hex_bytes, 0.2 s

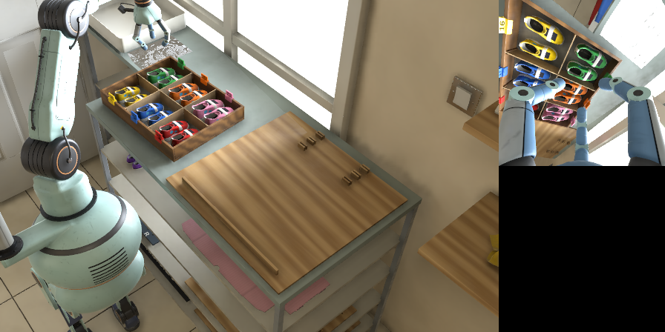R -315 1119 1693, 9 100 3, 73 -9 68, 59, tips 0 -38 147, 33 19 146, -32 19 147. Base. Camera 2144, 1 71 70, 100 -1 0

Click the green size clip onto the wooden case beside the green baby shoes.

8067A67F9800800800959800800800800800800800800800800800800
